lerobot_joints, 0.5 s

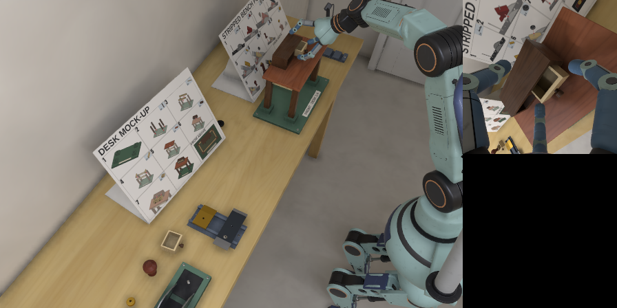R joints 42 20 87 53 42 107, 553 -338 242, 68 0 -73, -73 0 -68, 87, tips 0 -52 147, 45 26 147, -44 26 147. Torso joints 226. Base. Camera 227 811 1167, 27 -53 -80, -88 -47 1
{"j1.pos": 42.1, "j2.pos": 20.0, "j3.pos": 87.0, "j4.pos": 53.3, "j5.pos": 42.3, "j6.pos": 106.9, "grip.pos": 61, "thumb_x.pos": 0.0, "thumb_y.pos": -51.7, "thumb_z.pos": 146.8, "index_x.pos": 44.8, "index_y.pos": 25.7, "index_z.pos": 147.0, "middle_x.pos": -44.5, "middle_y.pos": 25.8, "middle_z.pos": 146.8, "t1.pos": 226.3, "forward.pos": 0.0, "left.pos": 0.0, "turn_left.pos": 0.0}

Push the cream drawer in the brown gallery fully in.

{"j1.pos": 46.7, "j2.pos": 21.0, "j3.pos": 86.6, "j4.pos": 54.2, "j5.pos": 45.8, "j6.pos": 103.3, "grip.pos": 62, "thumb_x.pos": 0.0, "thumb_y.pos": -51.6, "thumb_z.pos": 146.6, "index_x.pos": 45.2, "index_y.pos": 25.8, "index_z.pos": 147.0, "middle_x.pos": -44.4, "middle_y.pos": 26.7, "middle_z.pos": 146.9, "t1.pos": 226.3, "forward.pos": 0.0, "left.pos": 0.0, "turn_left.pos": 0.0}
